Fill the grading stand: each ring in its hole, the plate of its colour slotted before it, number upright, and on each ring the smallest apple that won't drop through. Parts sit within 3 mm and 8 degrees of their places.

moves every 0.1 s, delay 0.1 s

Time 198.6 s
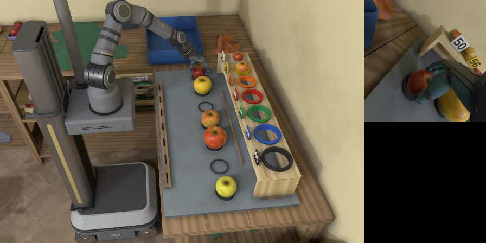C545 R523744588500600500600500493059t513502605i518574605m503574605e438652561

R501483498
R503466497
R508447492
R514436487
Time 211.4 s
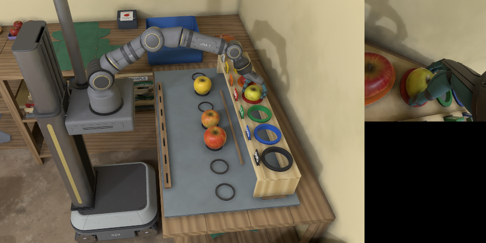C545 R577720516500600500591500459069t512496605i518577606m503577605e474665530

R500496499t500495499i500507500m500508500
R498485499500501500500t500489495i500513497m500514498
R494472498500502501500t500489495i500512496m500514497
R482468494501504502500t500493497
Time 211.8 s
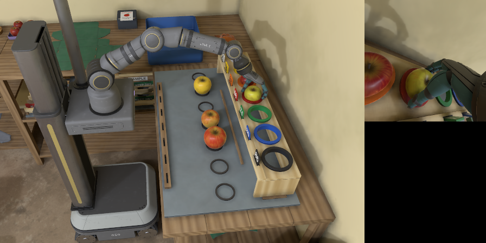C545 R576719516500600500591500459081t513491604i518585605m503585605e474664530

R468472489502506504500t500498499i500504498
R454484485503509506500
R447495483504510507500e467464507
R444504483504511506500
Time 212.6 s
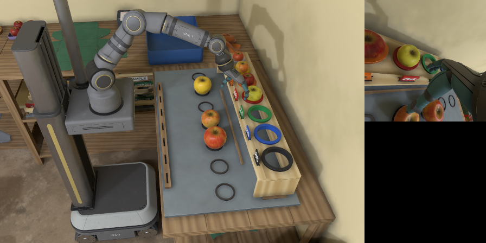C545 R552713508492600506582509444081t513485601i518593602m503594603e457647532

R454528487496511496500
R458535488495510495500
R464541489496509495500
R474540492497507497500
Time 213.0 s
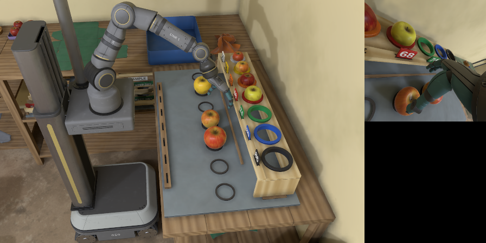C545 R538720504497600503576504435081t513485601i518593602m503594603e448642535

R485534495
R493523497
R498513499499501500500
hold
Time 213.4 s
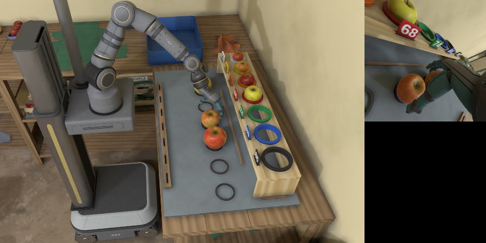C545 R532731502500600500572500430081t513485601i518593602m503594603e448643539

R500501500
hold
hold
R500512499t500502502i500499501m500498502
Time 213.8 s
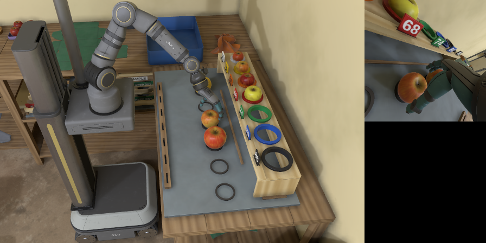C545 R532733502500600500572500430081t513485601i518593602m503594603e449644540

R500523499501500500500t500504502i500497502m500496502
R500530499t500505502i500496502m500495502
R500528500t500506502i500495502m500494501
R500520500i500496502
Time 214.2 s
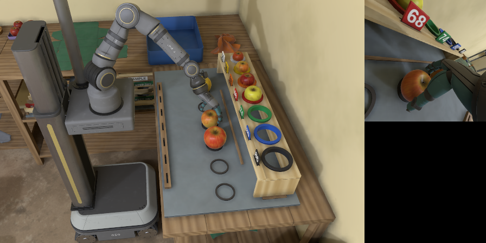C545 R532739502500600500572500430081t513489603i518590603m503590605e451646541

Rt500502501m500496500
Rm500494501
Rt500501501i500496501m500494501
Ri500495501m500494501
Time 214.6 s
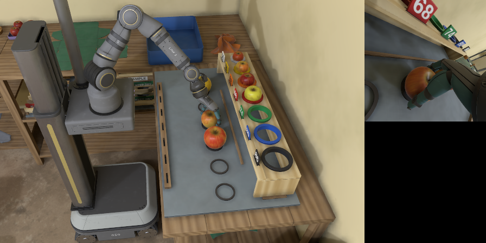C545 R532743502500600500572500430081t512491604i518587605m503584605e454648542

Rt500507501m500495500
Rt500501500i500501500m500501500
Rt500506502i500498501m500499500
Rt500511503i499493502m500496500
Rt500516503i499488502m500495500
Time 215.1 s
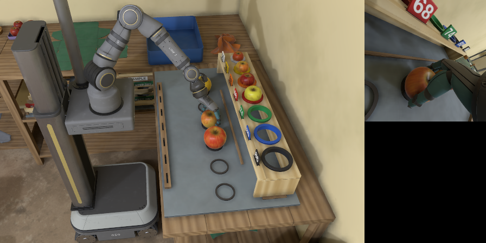C545 R532743502500600500572500430077t513494604i518585606m503582606e454648542

hold
Rt500516502i500489501m501494499
Rm501494500
hold
hold
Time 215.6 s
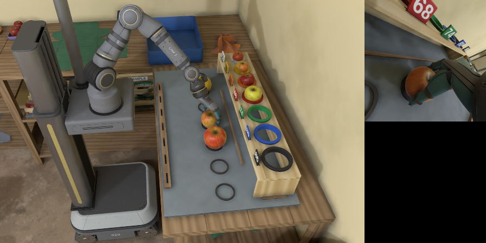C545 R532743502500600500572500430072t512497605i518582606m503581605e454648542

hold
R501500499
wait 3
R500485499500499500500t501513502m500493500
R501468499
R505448498500498500500
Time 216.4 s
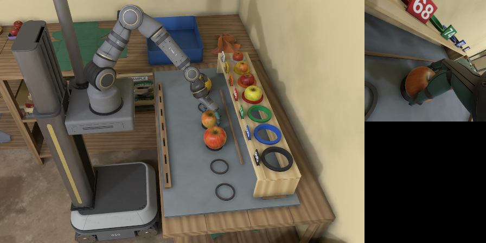C545 R532742502500600500572500430072t512497605i518582606m503581605e454648542

R508435497
R515429495500499500500
R522428493
R532433491500498500500
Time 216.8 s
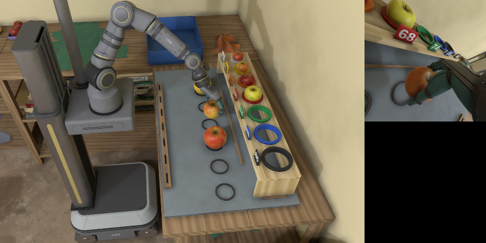C545 R534725501500600500573500431072t513496605i518581606m503581605e447641537

R540441488500495500500
R547453486500490500500
R552465485500486500500
R554478485500482500500
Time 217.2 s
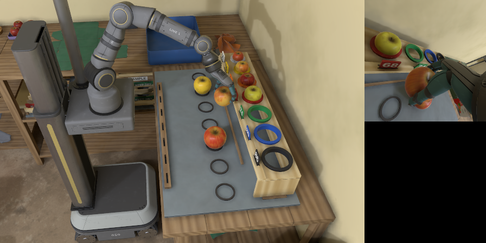C545 R545707498500600500575500434072t513496605i518581606m503581605e449641532

R555490484500480499500
R554501485500479499500
R552510485500479499500
R548519486500480499500
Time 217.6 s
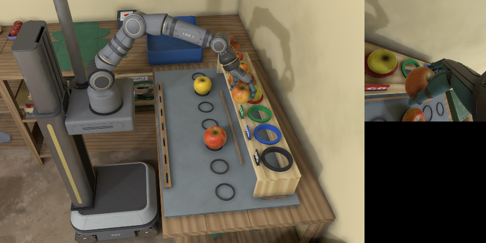C545 R561701494499600500587501450072t513496605i518581606m503581605e462649525

R543527487500481499500
R534533489500484499500
R525536492500488499500
R515534495501492499500t499513502
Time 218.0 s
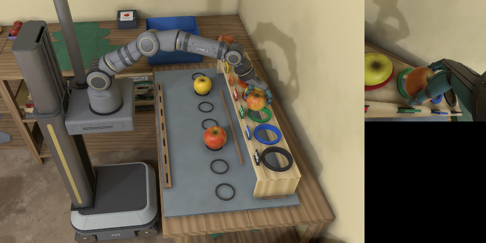C545 R575708490499600499595501469072t513497605i518581606m503581605e473662516

R507528498
R503518499
hold
hold
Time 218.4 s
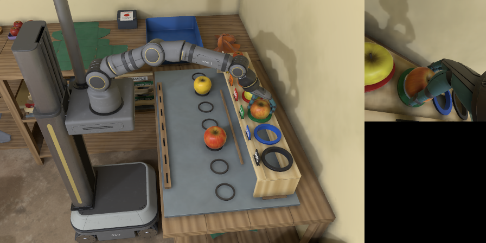C545 R578718489500600500597500475073t512496605i518581606m503581605e477668513

hold
hold
hold
R500502500t500506501i499496501m500497500
R500505500t500501500i500499500m500499500
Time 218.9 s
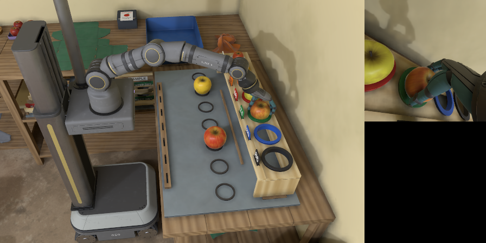C545 R579719489500600500597500475073t512496605i518581606m503581605e477668513

R500506500t500499500i500501500m500501500
Rt500498500i500502500m500502500
R500500500t500498500i500503500m500503500
R500497499t500498500i500503500m500503500
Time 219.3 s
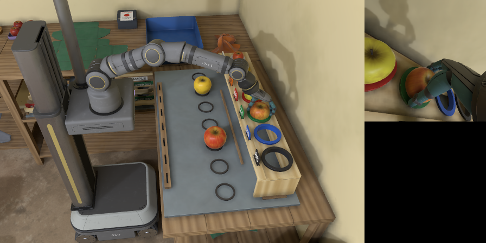C545 R579720489500600500597500475077t513494604i518584606m503583605e477669513

R500488500t500490496i500508497m500511498
R499479499t500490495i500508496m500511497
R494472499t500493496
R490472499t500498499i500506497
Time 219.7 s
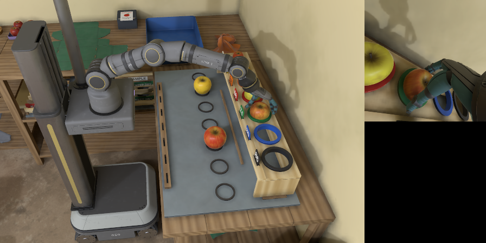C545 R579717489500600500597500475081t513485601i518589604m503593604e477668513

R490479499
hold
hold
hold
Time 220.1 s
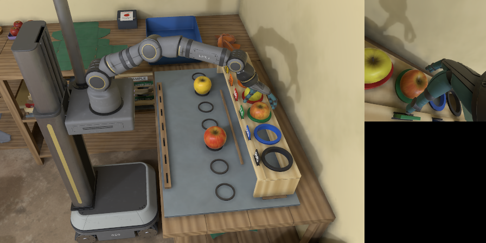C545 R576711489500600500597500475081t513485601i518591604m503595603e474664513

hold
R500499500 B500499500
B500493500
B500481500
B500466500
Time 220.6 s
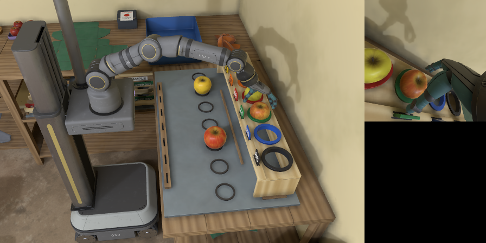C545 R576710489500600500597500475081t513484601i518591604m503595603e474664512

B500452500
B500442499
Ri500503498 B500436499
Ri500503498 B500434499
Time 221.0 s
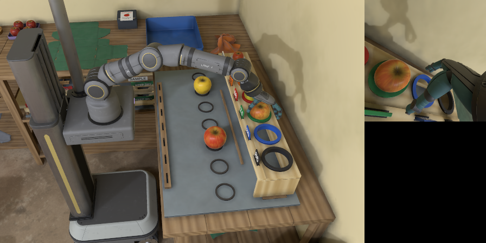C545 R578710471500600500597500475081t513484601i518591604m503595603e476664495

Ri500503498 B500434500
B500438500
B500446500
B500457500
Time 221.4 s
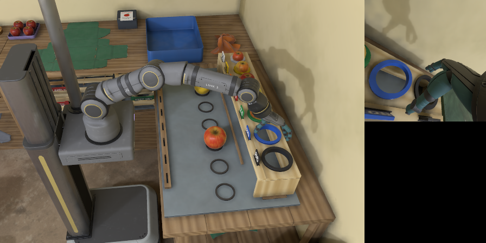C545 R580710444500600500597500475081t513484601i518591604m503595603e479664469

B500470500
B500484500
hold
hold
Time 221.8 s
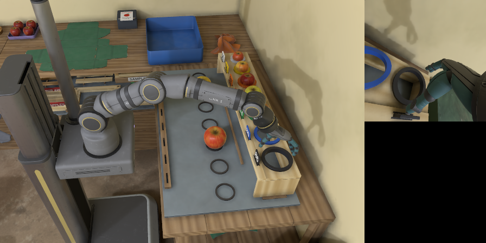C545 R582710430500600501597500475081t513484601i518591604m503595603e480664455

hold
hold
R494498513500499500500t500501500i500503498m500499500
R487497529t500498498i500507496m500502498
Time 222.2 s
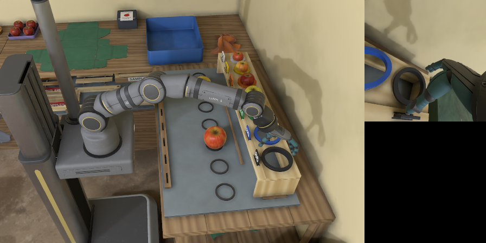C545 R582710431500600500597500475081t513484601i518591604m503595603e480664456

R480495547500497500500i500507496
R474494558500497500500
R471494565500496500500i500504498
R470494568500495500500t500499500i500503498
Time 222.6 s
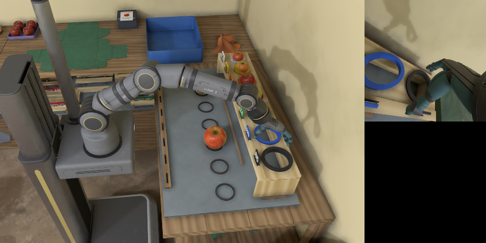C545 R577709442500600500597500477081t513483599i518594602m503597601e475656462

R470495569500495500500i500502498
R470496569500495501500i500502498
R469497569500495501500i500503497
R469497569500494501500i500503497
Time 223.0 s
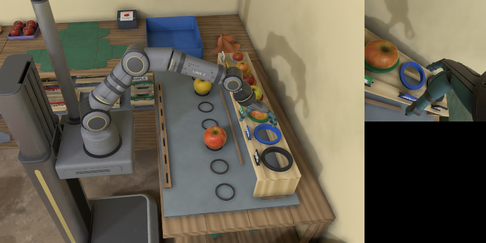C545 R568708463501600500598499482081t513482599i518593602m503597601e465647471

R469498569500494501500
R470498569501494500500
R470499569501494500500
R470500569501494500500
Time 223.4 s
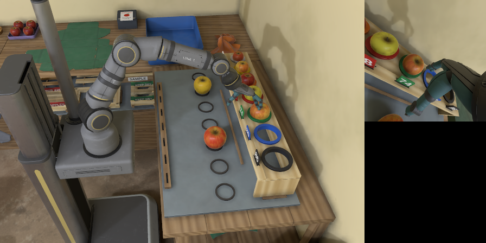C545 R559707484500600500599500488081t513482599i517594602m503597601e456643477

R470502569500494500500
R470503568500494501500
R470504568500494500500
R470505568500494501500
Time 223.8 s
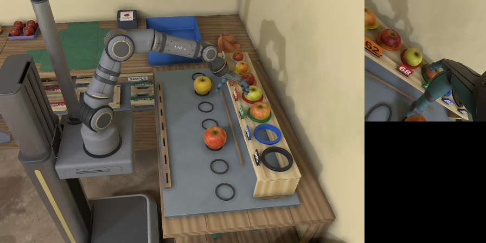C545 R549707506501600500600499494081t513482599i517594602m503597601e450641483

R470508568500494500500
R470510568500494500500
R471513568500494500500
R471516567500495500500
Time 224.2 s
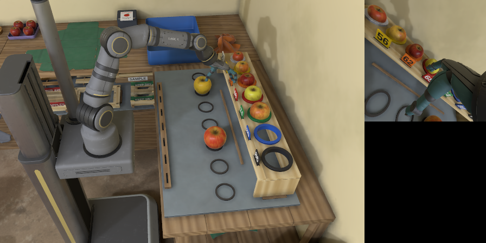C545 R540709527500600500600500500081t513482599i517594602m503597601e446642489

R471521565500495500500
R472527562501495500500e494520533
R476536555501496500500
R480543545501496500500
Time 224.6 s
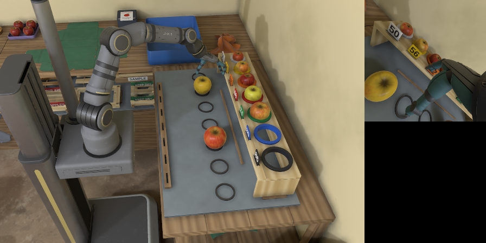C545 R531715547500600500600500506081t513482599i517594602m503597601e445647497

R487544530
R493539517
R497527507
R499515502500499500500
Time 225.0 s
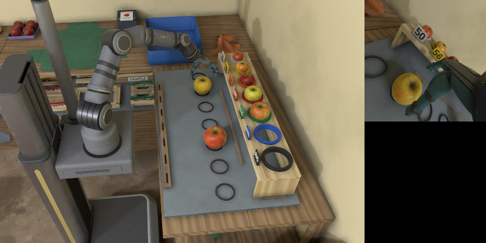C545 R526728559500600500600500509081t513482599i517594602m503597601e444654506

hold
hold
hold
hold
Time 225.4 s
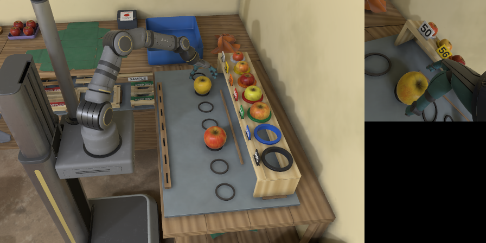C545 R526732560500600500600500510081t513482599i517594602m503597601e444655507

R500511498t500505503i500491503m500496503
R500523498
R500531498500500501500t500505503
R500530499t500506503i500497500m500495503
R500521499t500506502i500503499m500495502
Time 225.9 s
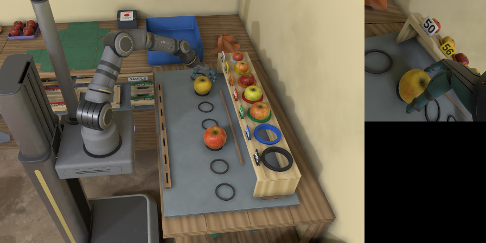C545 R526737559500600500600500510081t513486602i517583606m503593603e445657509

Rt500506502i500504499m500495501
Rt500501501m500495501
Rm500495500
Rm500495500
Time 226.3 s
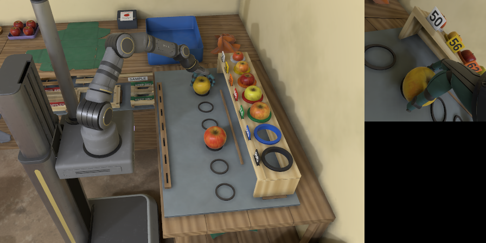C545 R525742559500600500600500510081t513488603i517586605m503588605e445659510

Rm500495500
Rm500495500
Rm500495500
Rt500509503i500497501m500499500
Rt500517505i500492502m500497500
Rt500526506i500486503m500494500
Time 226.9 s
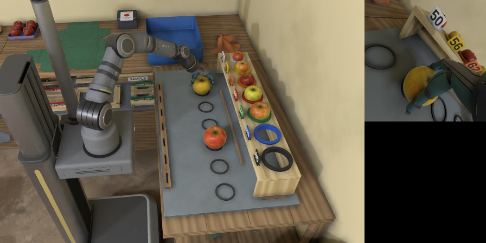C545 R525742559499600500600501510081t513485602i517587605m503582605e445659510

Rt500527505i500486503m500492500
Rm501491500
Ri499487502m501490500
R502499498t500520503
R502485497
R503467495500501500500
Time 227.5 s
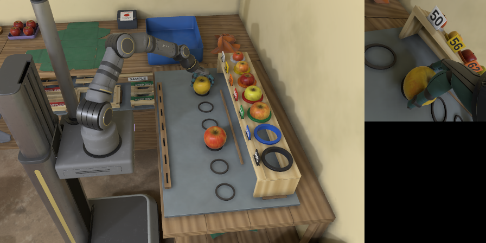C545 R525742559499600500600501510078t513492604i518583606m503581605e445659510

R507449488501503500500
R511438479501504500500
R517437468500504500500
R522440460500505500500
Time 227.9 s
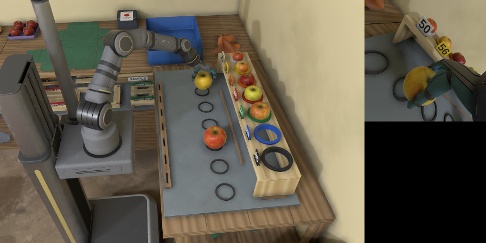C545 R527731557499600500600501508077t513492604i518582606m503582605e445654506

R527446452500505500500
R530452447500506500500
R532459442500506500500
R533464440500506500500
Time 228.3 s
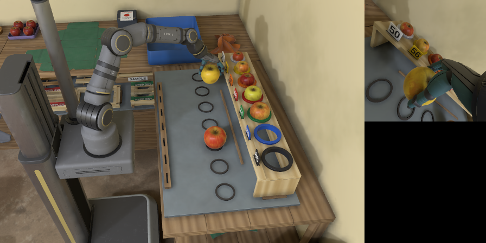C545 R534714544499600501600501503077t513492604i518582606m503582605e446647497

R534469438500506500500
R536472437500506500500
R536476435500506500500
R537479434499506500500
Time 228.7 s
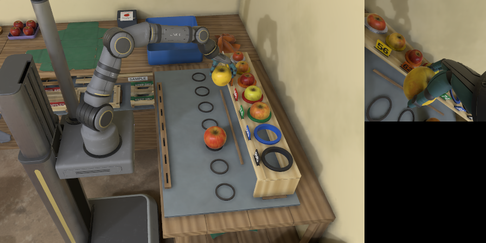C545 R545704526499600501600501496077t513492604i518582606m503582605e449644489

R537483434499506499500
R537487433499507499500
R537491433500507499500
R537494432500506500500
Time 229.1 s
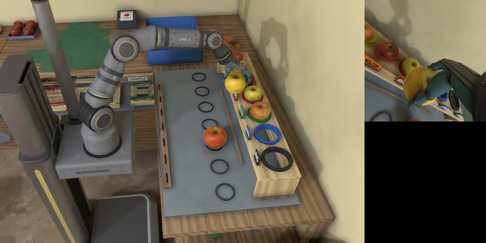C545 R556698506500600500599500490077t513492604i518582606m503582605e455644484

R538499432500506500500
R538503433500506500500
R537510434500506499500
R536517436500505499500
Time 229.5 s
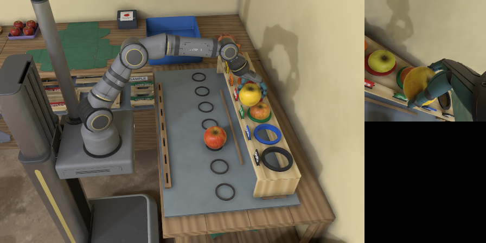C545 R568697486499600500599501483077t513492604i518582606m503582605e464648479

R532526441500505499500
R528534448500504499500t500518503m500490500
R521539461500504500500
R514540474500503500500
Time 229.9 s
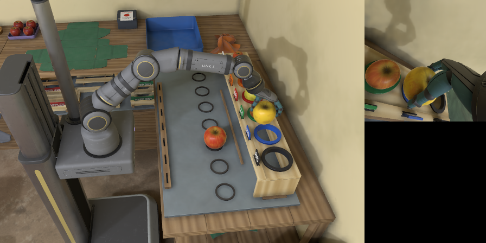C545 R578704467500600500598500478077t513492604i518582606m503581605e473656472

R508536486
R503529493
R501518497
R500509499
